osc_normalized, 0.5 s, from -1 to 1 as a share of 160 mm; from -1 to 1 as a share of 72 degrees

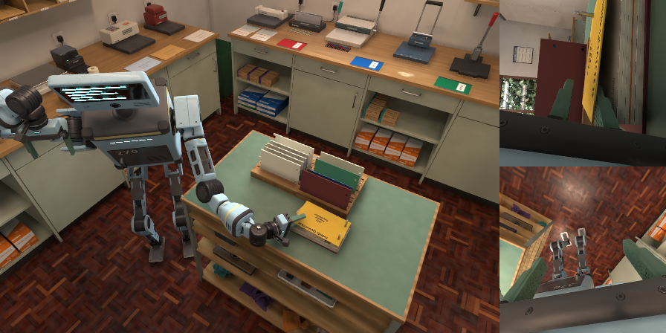R 382 -202 434, 0 0 -100, 0 -100 0, 110. L 517 673 65, -32 94 -10, -6 -12 -99, 27. Base. Camera 1313 334 1166, -72 11 -69, 15 99 0

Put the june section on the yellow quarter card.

[0.000, 0.000, 0.000, 0.000, 0.000, 0.000, -1.00, 0.149, -0.464, 0.068, -0.008, -0.016, 0.004, 0.51, 0.000, 0.000, 0.000]
